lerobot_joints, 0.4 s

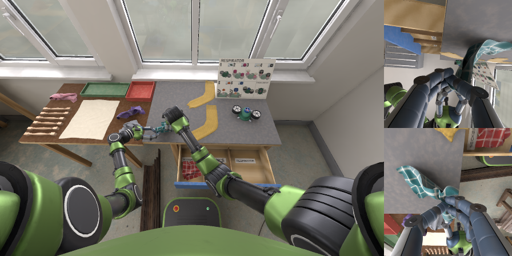R joints -37 22 88 -12 -67 -141, 566 153 886, 1 28 -96, -100 -6 -3, 0, tips 0 -8 145, 12 4 146, -12 5 147. L joints 29 7 78 77 -72 166, 541 224 844, 8 -94 -33, 100 9 1, 0, tips 0 4 145, 12 2 146, -12 -3 147. Torso joints 609. Base. Head 0 57. Camera 104 2 1601, 54 0 -84, 0 -100 0
{"right_j1.pos": -36.8, "right_j2.pos": 22.3, "right_j3.pos": 87.7, "right_j4.pos": -11.9, "right_j5.pos": -67.1, "right_j6.pos": -140.8, "right_grip.pos": 0, "right_thumb_x.pos": 0.0, "right_thumb_y.pos": -7.7, "right_thumb_z.pos": 144.8, "right_index_x.pos": 11.5, "right_index_y.pos": 3.6, "right_index_z.pos": 146.0, "right_middle_x.pos": -11.5, "right_middle_y.pos": 4.9, "right_middle_z.pos": 147.3, "left_j1.pos": 29.2, "left_j2.pos": 7.4, "left_j3.pos": 77.7, "left_j4.pos": 76.8, "left_j5.pos": -71.9, "left_j6.pos": 166.2, "left_grip.pos": 0, "left_thumb_x.pos": 0.0, "left_thumb_y.pos": 3.7, "left_thumb_z.pos": 144.6, "left_index_x.pos": 11.5, "left_index_y.pos": 1.7, "left_index_z.pos": 145.9, "left_middle_x.pos": -11.5, "left_middle_y.pos": -2.8, "left_middle_z.pos": 147.3, "t1.pos": 608.6, "forward.pos": 0.0, "left.pos": 0.0, "turn_left.pos": 0.0, "pan.pos": 0.1, "tilt.pos": 57.2}

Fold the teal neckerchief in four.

{"right_j1.pos": -36.6, "right_j2.pos": 22.3, "right_j3.pos": 88.1, "right_j4.pos": -11.7, "right_j5.pos": -66.8, "right_j6.pos": -140.9, "right_grip.pos": 0, "right_thumb_x.pos": 0.0, "right_thumb_y.pos": 17.8, "right_thumb_z.pos": 130.0, "right_index_x.pos": 11.5, "right_index_y.pos": -15.2, "right_index_z.pos": 135.4, "right_middle_x.pos": -11.5, "right_middle_y.pos": -17.8, "right_middle_z.pos": 135.0, "left_j1.pos": 29.1, "left_j2.pos": 7.8, "left_j3.pos": 78.4, "left_j4.pos": 76.1, "left_j5.pos": -72.4, "left_j6.pos": 166.2, "left_grip.pos": 0, "left_thumb_x.pos": 0.0, "left_thumb_y.pos": -20.2, "left_thumb_z.pos": 129.6, "left_index_x.pos": 11.5, "left_index_y.pos": 20.2, "left_index_z.pos": 134.7, "left_middle_x.pos": -11.5, "left_middle_y.pos": 19.9, "left_middle_z.pos": 134.1, "t1.pos": 608.6, "forward.pos": 0.0, "left.pos": 0.2, "turn_left.pos": 0.0, "pan.pos": 0.1, "tilt.pos": 57.2}
